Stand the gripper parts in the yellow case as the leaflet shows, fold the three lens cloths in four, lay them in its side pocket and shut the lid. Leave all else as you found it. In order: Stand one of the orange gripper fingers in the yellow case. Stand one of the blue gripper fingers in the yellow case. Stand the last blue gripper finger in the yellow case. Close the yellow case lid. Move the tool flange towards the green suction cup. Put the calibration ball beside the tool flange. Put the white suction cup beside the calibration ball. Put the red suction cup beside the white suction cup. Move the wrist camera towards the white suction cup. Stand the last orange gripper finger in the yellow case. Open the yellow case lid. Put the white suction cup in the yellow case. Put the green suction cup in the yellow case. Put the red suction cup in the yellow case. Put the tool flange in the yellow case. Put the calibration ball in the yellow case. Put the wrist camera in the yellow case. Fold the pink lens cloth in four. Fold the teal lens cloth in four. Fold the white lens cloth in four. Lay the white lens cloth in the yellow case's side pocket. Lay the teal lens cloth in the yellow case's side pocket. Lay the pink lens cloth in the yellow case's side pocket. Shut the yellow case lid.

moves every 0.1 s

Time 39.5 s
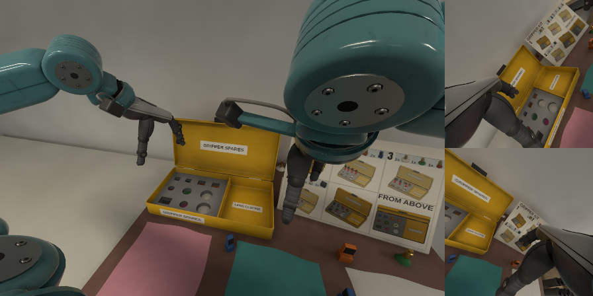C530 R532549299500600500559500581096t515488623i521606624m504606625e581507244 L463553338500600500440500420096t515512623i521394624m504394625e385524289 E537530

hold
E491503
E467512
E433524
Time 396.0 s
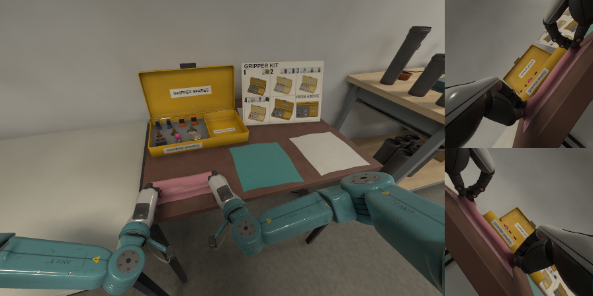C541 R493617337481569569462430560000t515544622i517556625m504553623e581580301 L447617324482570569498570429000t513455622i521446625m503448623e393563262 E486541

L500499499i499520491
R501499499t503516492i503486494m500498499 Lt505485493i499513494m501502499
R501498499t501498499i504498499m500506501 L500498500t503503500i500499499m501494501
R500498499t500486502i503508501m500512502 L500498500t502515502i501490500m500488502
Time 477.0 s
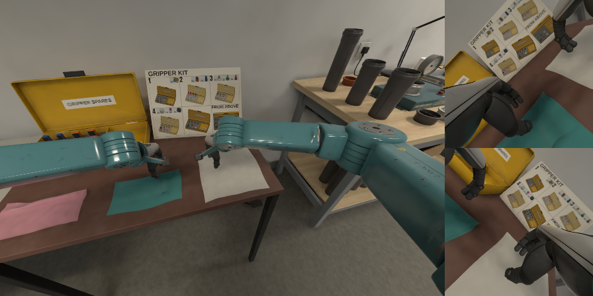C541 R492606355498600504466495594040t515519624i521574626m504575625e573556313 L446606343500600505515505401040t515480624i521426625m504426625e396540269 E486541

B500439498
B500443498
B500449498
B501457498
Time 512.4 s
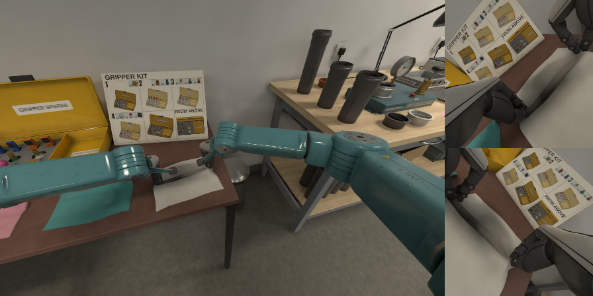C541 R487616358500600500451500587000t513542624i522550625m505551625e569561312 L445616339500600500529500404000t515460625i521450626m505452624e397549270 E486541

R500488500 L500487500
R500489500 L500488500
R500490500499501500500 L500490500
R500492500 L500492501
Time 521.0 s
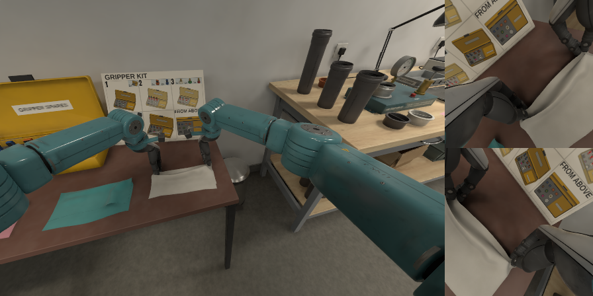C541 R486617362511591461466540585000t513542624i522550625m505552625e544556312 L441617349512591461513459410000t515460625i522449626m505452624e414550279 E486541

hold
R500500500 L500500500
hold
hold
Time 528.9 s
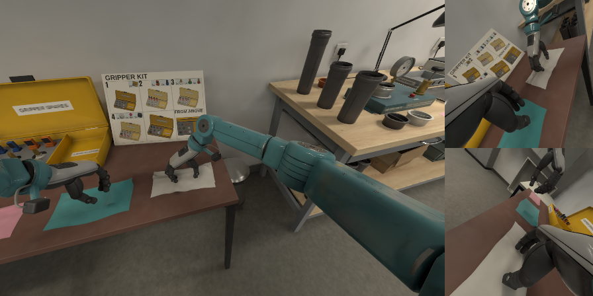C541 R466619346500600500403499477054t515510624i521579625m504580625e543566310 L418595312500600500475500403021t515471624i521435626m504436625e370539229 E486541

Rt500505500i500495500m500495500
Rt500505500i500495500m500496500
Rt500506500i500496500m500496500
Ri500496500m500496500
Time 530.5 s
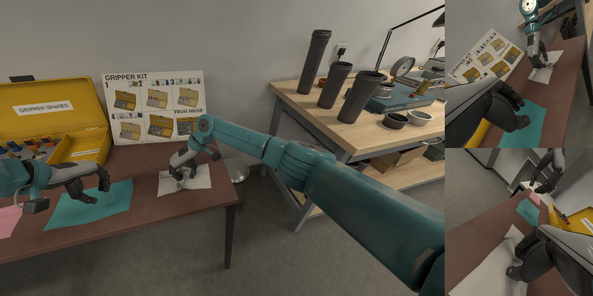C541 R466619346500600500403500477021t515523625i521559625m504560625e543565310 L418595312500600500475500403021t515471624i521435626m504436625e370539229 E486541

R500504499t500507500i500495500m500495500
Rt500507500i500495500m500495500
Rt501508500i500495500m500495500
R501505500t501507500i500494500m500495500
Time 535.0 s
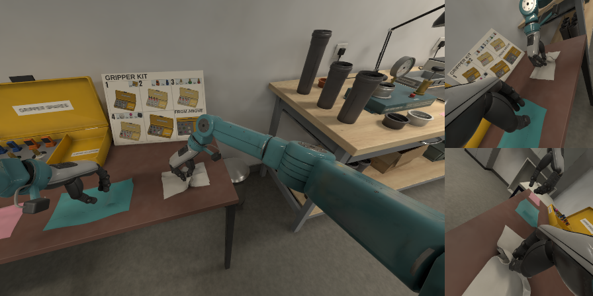C541 R466619346499600500403499477000t514534625i521548625m503550626e544565310 L418595312500600500475500403021t515471624i521435626m504436625e370539229 E486541

R501489500
R500483499
R500480499
R501480499
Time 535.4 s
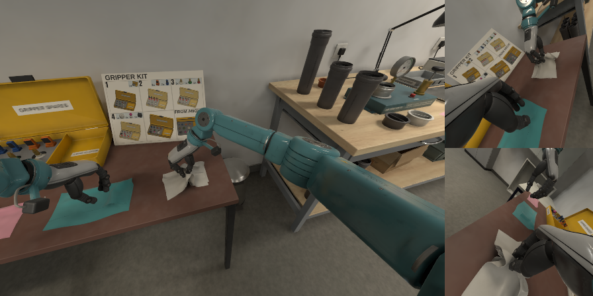C541 R466613345499600500403499477000t514534625i521548625m503550626e545563311 L418595312500600500475500403021t515471624i521435626m504436625e370539229 E486541

R500480500
R500480499
R500481498
R499481498
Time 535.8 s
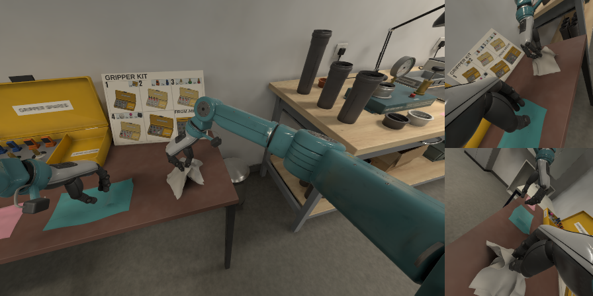C541 R466604345499600500403499477000t514534625i521548625m503550626e547560312 L418595312500600500475500403021t515471624i521435626m504436625e370539229 E486541

R499481499
R500481498
R500480498
R500480498
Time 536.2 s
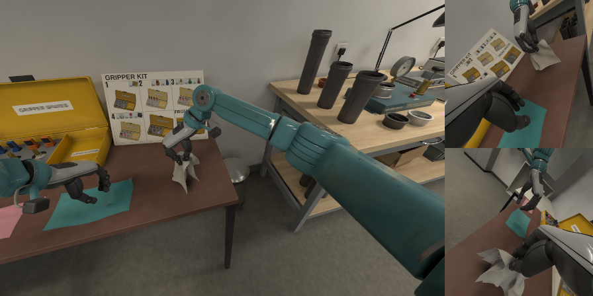C541 R466596344499600500403499477000t514534625i521548625m503550626e547556313 L418595312500600500475500403021t515471624i521435626m504436625e370539229 E486541

R499482499e501488502
R499485499
R500488499
R500491499
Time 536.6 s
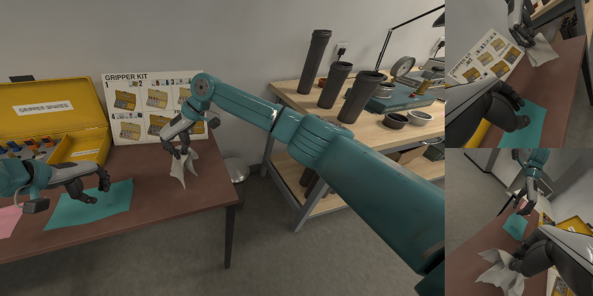C541 R466589343499600500403499477000t514534625i521548625m503550626e547552314 L418595312500600500475500403021t515471624i521435626m504436625e370539229 E486541

hold
hold
hold
R500500500
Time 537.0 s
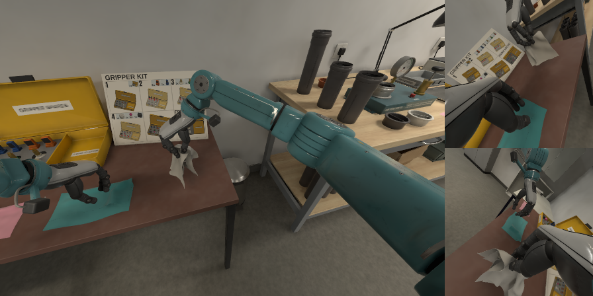C541 R466588343499600499403499477000t514534625i521548625m503550626e547551314 L418595312500600500475500403021t515471624i521435626m504436625e370539229 E486541

hold
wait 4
R502499498500504500500
R505498495500509500500
R509497493500513499500
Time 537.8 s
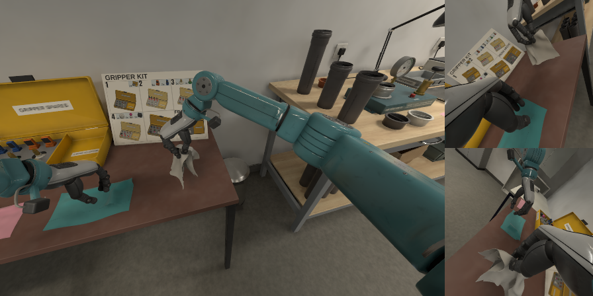C541 R467587342500600500401499486000t514534625i521548625m503550626e551552314 L418595312500600500475500403021t515471624i521435626m504436625e370539229 E486541

R510497493500515499500
R510497492500516500500
R511497491500516501500
R511497492500516500500
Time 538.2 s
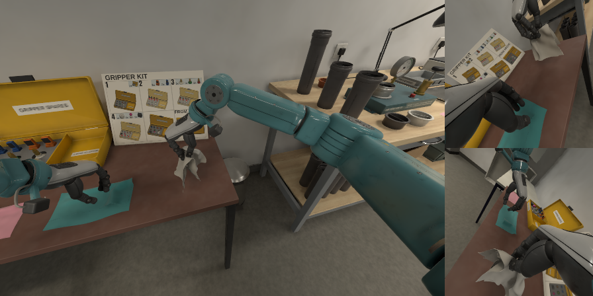C541 R472586339500600500400500509000t513534625i521548625m503550626e561553315 L418595312500600500475500403021t515471624i521435626m504436625e370539229 E486541

R511497492500516500500
R510496492500516500500e517494500
R511497492499516500500
R512498493499516500500
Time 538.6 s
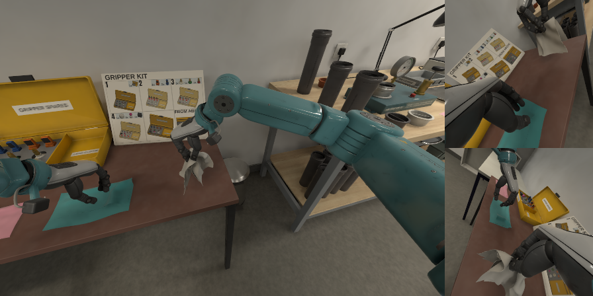C541 R477584335500600500405500533000t513534625i521548625m503550626e568551315 L418595312500600500475500403021t515471624i521435626m504436625e370539229 E486541

R512498493500517499500
R511498492500517499500
R511498492500516500500
R512499492500516500500t507539481
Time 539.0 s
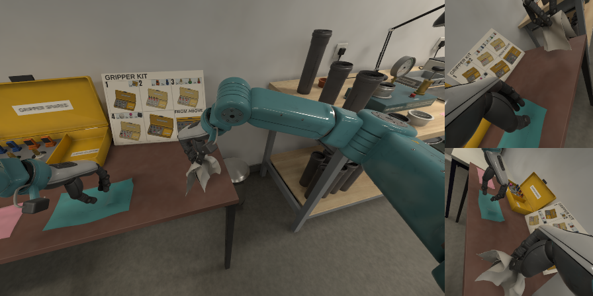C541 R482584332500600500416500555000t513534625i521548625m503550626e573550314 L418595312500600500475500403021t515471624i521435626m504436625e370539229 E486541

R513500493500516500500
R513500493500516500500
R513500493499516499500
R512500492499516499500
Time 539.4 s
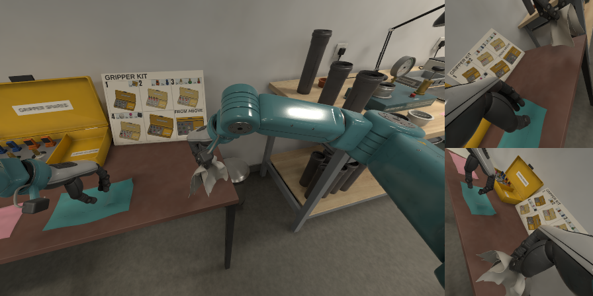C541 R487584329500600500432500573000t513534625i521548625m503550626e576550313 L418595312500600500475500403021t515471624i521435626m504436625e370539229 E486541

R512500492500516500500m503486492
R513500493500516500500e502497500
R513500493500517499500e500496501
R513500493500517499500e498497500
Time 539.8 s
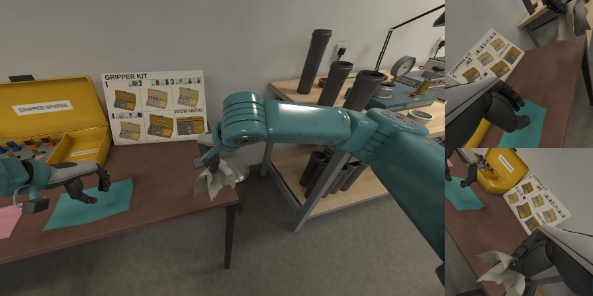C541 R493584326500600500452500587000t513534625i521547625m502550626e577549313 L418595312500600500475500403021t515471624i521435626m504436625e370539229 E486541

R512500492500516500500
R511500493500514500500
R510500494500513499500
R508500496500511499500
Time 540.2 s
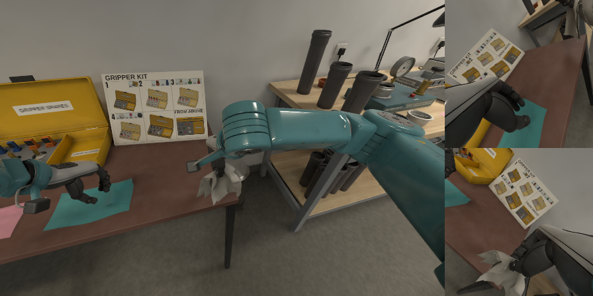C541 R497584323500600500471500596000t512534625i521547625m502550626e576550313 L418596312500600500475500403021t515471624i521435626m504436625e370539229 E486541

R505500496500507500500
R503500498500504500500
hold
R500500500
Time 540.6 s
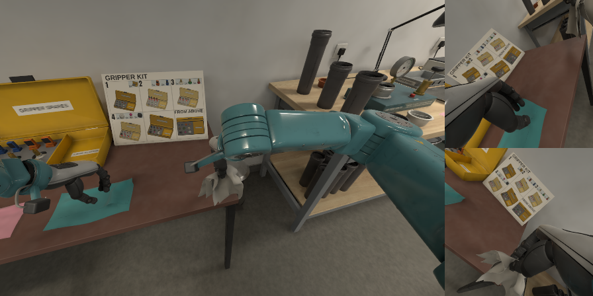C541 R499584323500600500476500597000t512534625i521547625m502550626e575550314 L418596312500600500475500403021t515471624i521435626m504436625e370539229 E486541

hold
hold
hold
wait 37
B501503500
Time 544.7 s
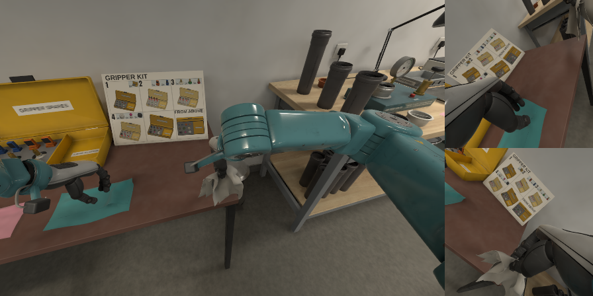C541 R499584323500600500476500597000t512534625i521547625m502550626e575550314 L418596312500600500475500403021t515471624i521435626m504436625e370539229 E486541

B504510500
B507518500
B510526501
B512533501
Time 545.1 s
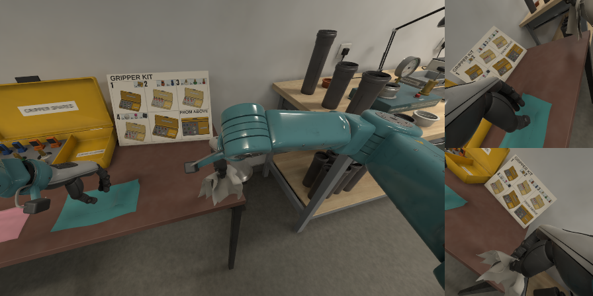C541 R498584323500600500476500597000t512534625i521547625m502550626e575550314 L418595312500600500475500403021t515471624i521435626m504436625e370539229 E486541

B514539501
B516544501
B519550501
B521555501
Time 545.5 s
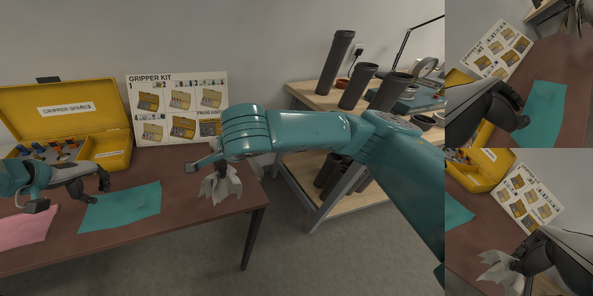C541 R498584323500600500476500597000t512534625i521547625m502550626e575550314 L418595312500600500475500403021t515471624i521435626m504436625e370540229 E486541

B522558501
B523561501
B523563501
B524565501
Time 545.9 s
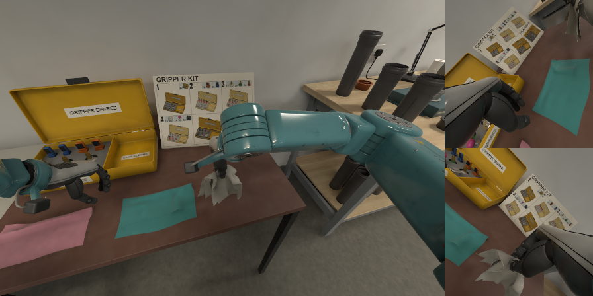C541 R498584323500600500476500597000t512534625i521547625m502550626e575550314 L418595312500600500475500403021t515471624i521435626m504436625e370539229 E486541

B524565501
B524564501
B523562501
B523560501
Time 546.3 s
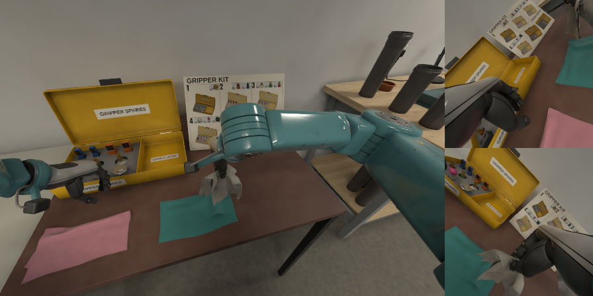C541 R499584323500600500476500597000t512534625i521547625m502550626e575550314 L418596312500600500475500403021t515471624i521435626m504436625e370539229 E486541

B522557501
B520553501
B517548501
B515542501
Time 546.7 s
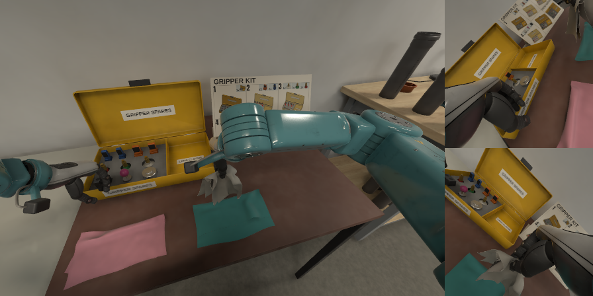C541 R499584323500600500476500597000t512534625i521547625m502550626e575550313 L418596312500600500475500403021t515471624i521435626m504436625e370539229 E486541

B514536501
B511530500
B508523500
B506515500
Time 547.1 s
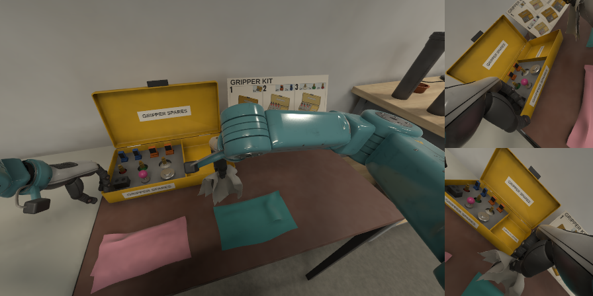C541 R499584323500600500476500597000t512534625i521547625m502550626e576550313 L418596312500600500475500403021t515471624i521435626m504436625e370539229 E486541

B503507500
hold
hold
hold
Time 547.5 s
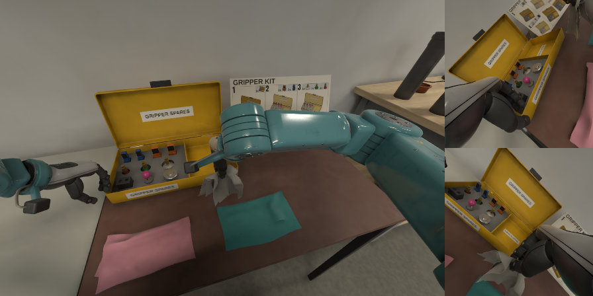C541 R498584323500600500476500597000t512534625i521547625m502550626e575550314 L418595312500600500475500403021t515471624i521435626m504436625e370540229 E486541

hold
hold
hold
hold
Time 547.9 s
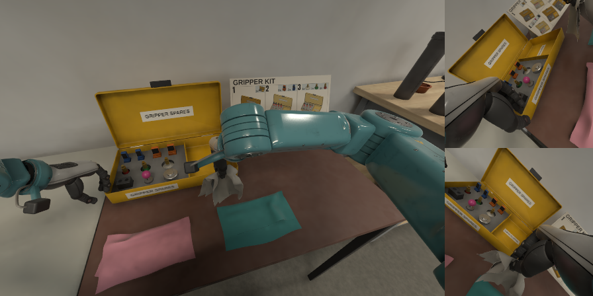C541 R498584323500600500476500597000t512534625i521547625m502550626e575550314 L418595312500600500475500403021t515471624i521435626m504436625e370539229 E486541

hold
hold
hold
hold
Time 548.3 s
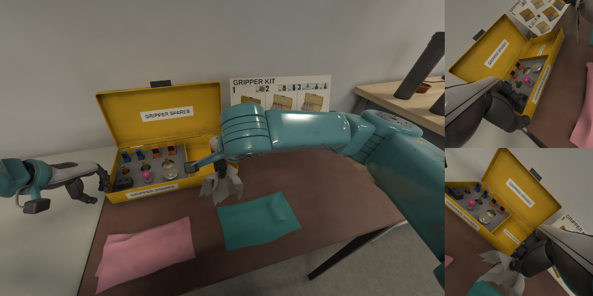C541 R499584323500600500476500597000t512534625i521547625m502550626e575550314 L418596312500600500475500403021t515471624i521435626m504436625e370539229 E486541

hold
hold
hold
hold
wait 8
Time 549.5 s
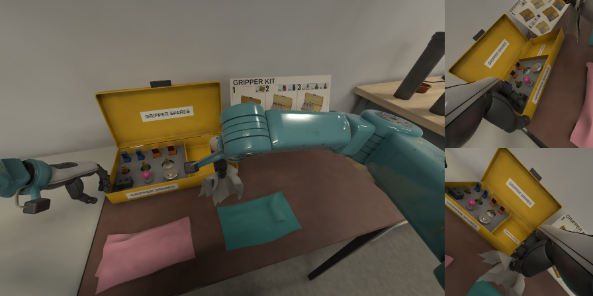C541 R499584323500600500476500597000t512534625i521547625m502550626e575550314 L418596312500600500475500403021t515471624i521435626m504436625e370539229 E486541

R499503504499500500500
R498507508498500500500
R498511511497500499500
R498513513496499499500
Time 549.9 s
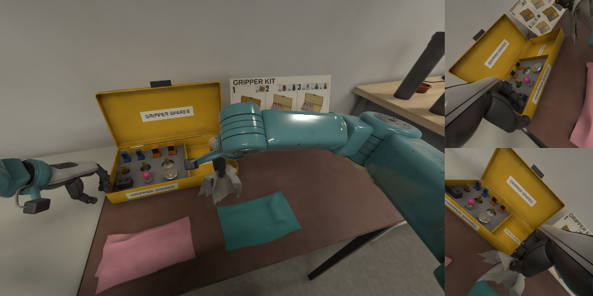C541 R498587325501600498476503597000t512534625i521547625m502550626e575551313 L418596312500600500475500403021t515471624i521435626m504436625e370539229 E486541

R497514514496499499500
R497514515496500499500
R496513516496500499500
R496512516497499500500
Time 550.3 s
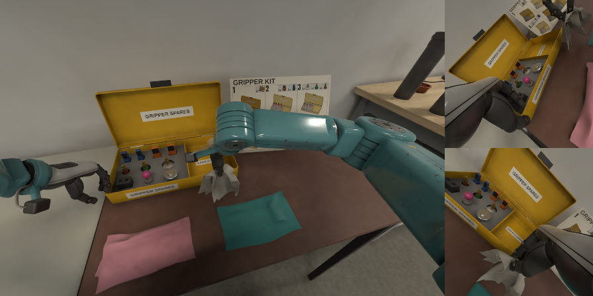C541 R497593332503600491475509596000t512534625i521547625m502550626e574554313 L418596312500600500475500403021t515471624i521435626m504436625e370539229 E486541

R496510517497499500500
R496508518497500499500
R495507518497500499500
R495507518498500500500
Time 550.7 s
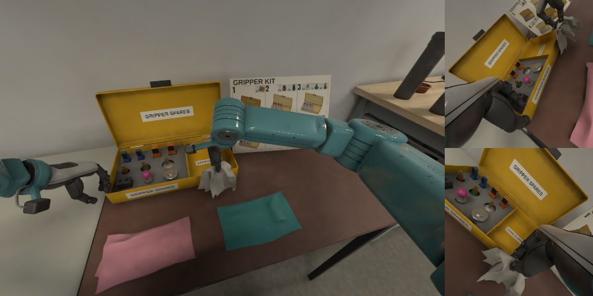C541 R495596339504599486474514596000t512534625i521547625m502550626e572555313 L418596312500600500475500403021t515471624i521435626m504436625e370539229 E486541

R496507519498500500500
R495507519498500500500
R495507518498500499500
R495507518498500499500e490497502
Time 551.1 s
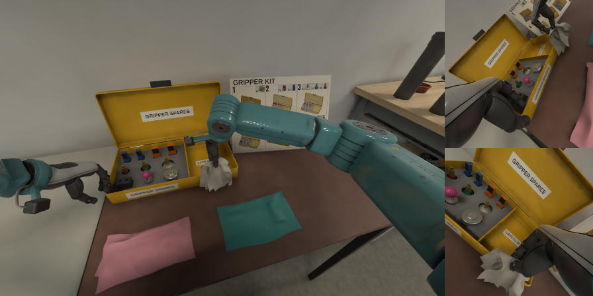C541 R493599347505598483474518595000t512534625i521547625m502550626e568556314 L418596312500600500475500403021t515471624i521435626m504436625e370539229 E486541

R496508518
R496508518499501500500
R496510517
R495510517
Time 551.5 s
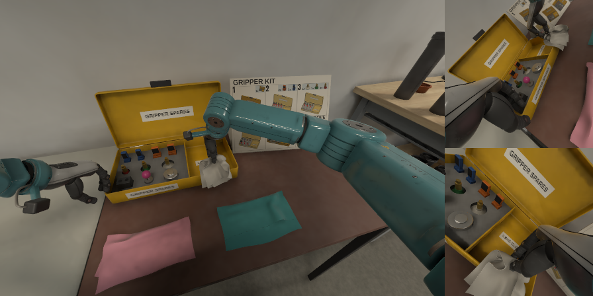C541 R491603354505598480475521595000t512534625i521547625m502550626e563555314 L418595312500600500475500403021t515471624i521435626m504436625e370539229 E486541

R495510517
R496510516
R496511516
R496511516
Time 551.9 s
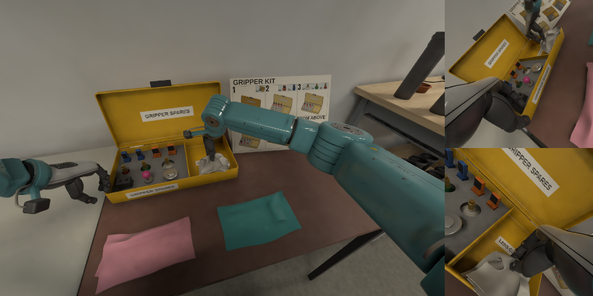C541 R489607361505598480475520595000t512534625i521547625m502550626e558557314 L418595312500600500475500403021t515471624i521435626m504436625e370539229 E486541

R496511516
R496511515501500501500
R496511516502500501500
R496510516
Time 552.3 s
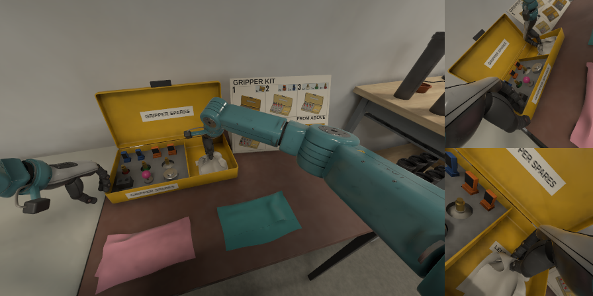C541 R487612368505598481475519595000t512534625i521547625m502550626e552558313 L418595312500600500475500403021t515471624i521435626m504436625e370539229 E486541

R496509515502500500500
R496507514503500500500
R497505511503500501500
R498503508
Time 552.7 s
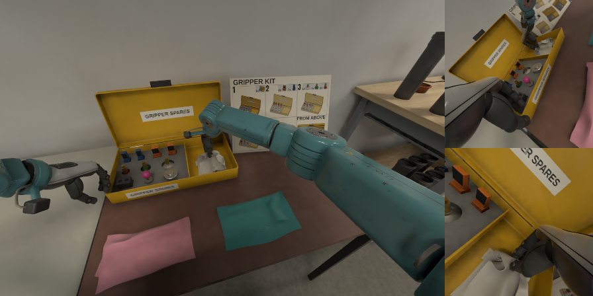C541 R485615374504599484475517595000t512534625i521547625m502550626e547559312 L418595312500600500475500403021t515471624i521435626m504436625e370539229 E486541

hold
R500500501501500500500
R500500500
hold
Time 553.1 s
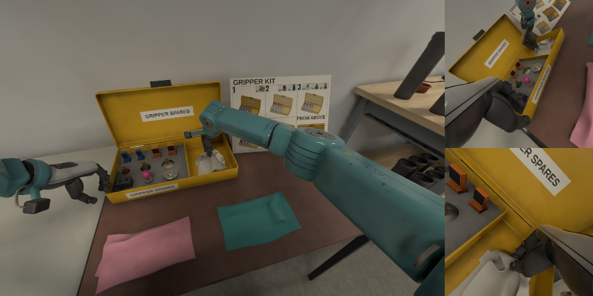C541 R485616375504599485475515596000t512534625i521547625m502550626e546559312 L418595312500600500475500403021t515471624i521435626m504436625e370539229 E486541

hold
hold
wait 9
R500493498
R501485496501500501500
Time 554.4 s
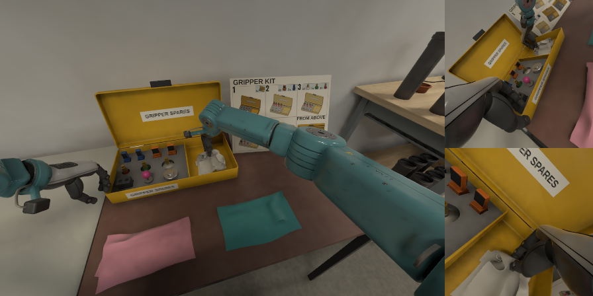C541 R485614374504599485475515596000t512534625i521547625m502550626e547558312 L418595312500600500475500403021t515471624i521435626m504436625e370539229 E486541

R502477494503500501500
R503474492503500501500e517488505
R503472490502500500500
R503472489502500500500
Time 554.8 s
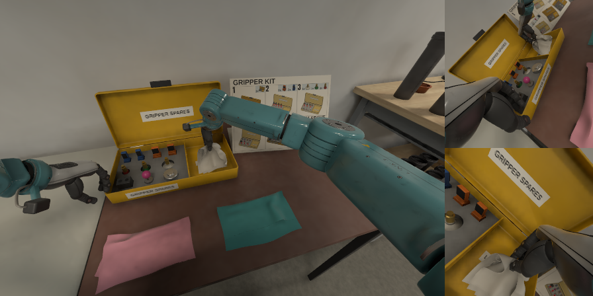C541 R486603371503599490475511596000t512534625i521547625m502550626e554554314 L418595312500600500475500403021t515471624i521435626m504436625e370539229 E486541

R503473488
R503473487501500501500
R503473486
R504473486501500500500
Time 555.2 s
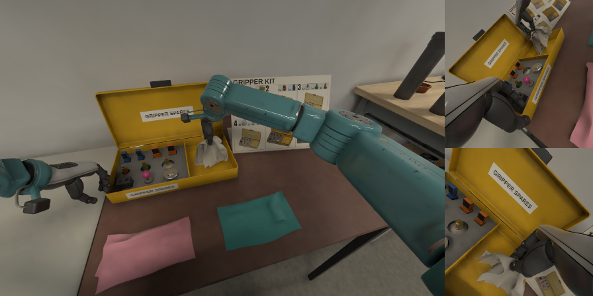C541 R488591365502600492475508596000t512534625i521547625m502550626e559550315 L418596312500600500475500403021t515471624i521435626m504436625e370540229 E486541

R504475485
R505478482
R505483478500500500500e513491500
R506489475
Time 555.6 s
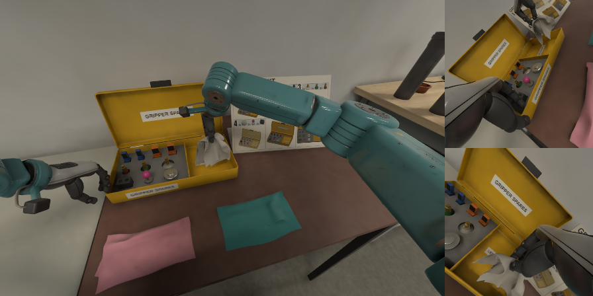C541 R490583357502600493475507596000t512534625i521547625m502550626e564547315 L418596312500600500475500403021t515471624i521435626m504436625e370539229 E486541

R507494472
R508498471
R507500471
R507500472
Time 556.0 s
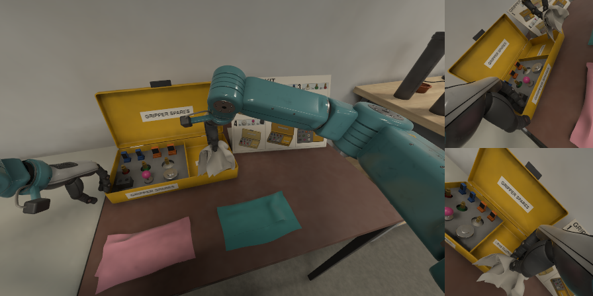C541 R493582345501600493475507596000t512534625i521547625m502550626e570547315 L418595312500600500475500403021t515471624i521435626m504436625e370540229 E486541

R507501471
R508503471
R507509474e508503498
R506515478498500499500
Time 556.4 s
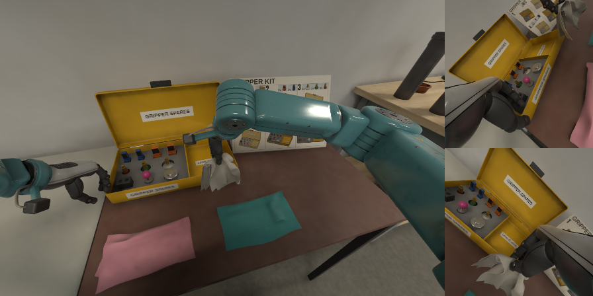C541 R496584333502600493475507596000t512534625i521547625m502550626e574548314 L418595312500600500475500403021t515471624i521435626m504436625e370540229 E486541

R504519484
R503520489498500499500
R502518492498500500500
R501513495498499500500
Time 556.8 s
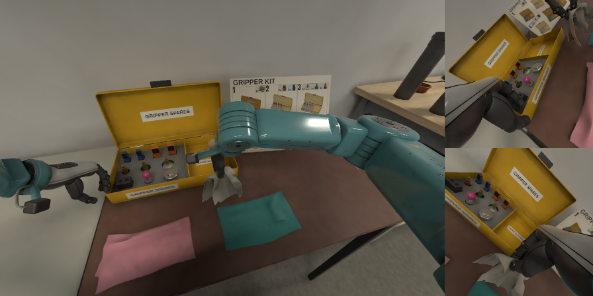C541 R498592328502599490475510596000t512534625i521547625m502550626e575553313 L418596312500600500475500403021t515471624i521435626m504436625e370540229 E486541

R500506497
R500502499
hold
hold
